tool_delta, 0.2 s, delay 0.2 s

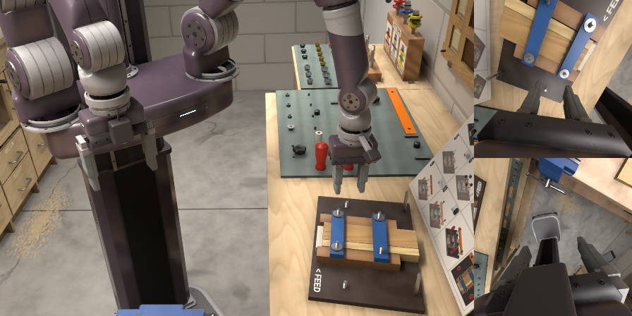R -218 468 699, 0 100 0, -85 0 -53, 94. L 222 659 890, 0 100 -1, -100 0 -4, 43. Base. Camera 1630, -2 54 84, 100 4 0

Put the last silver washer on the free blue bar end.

R500500500500500500500 L401467491500499502500 B500500500
